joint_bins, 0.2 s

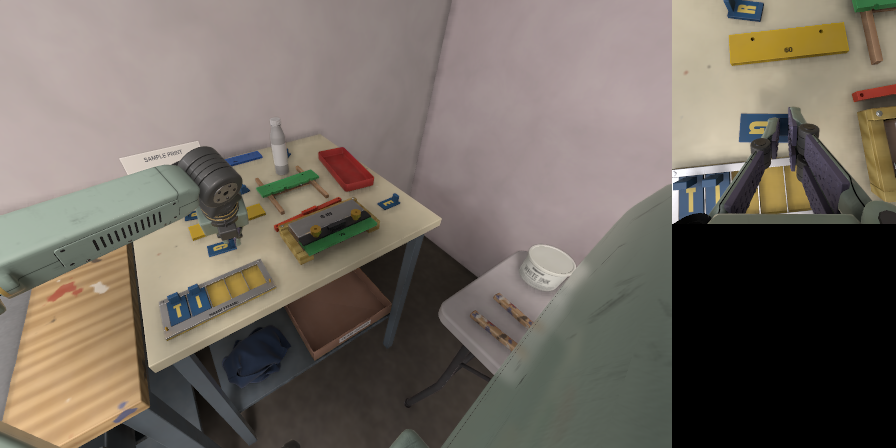R joints -43 109 85 119 97 75 -67, 729 -158 75, 45 -9 -89, -23 -97 -2, 9. Torso joints 617. Camera 221 -54 515, 58 -48 -66, -64 -77 0

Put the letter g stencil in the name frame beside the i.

134 129 128 128 131 145 96 0 128
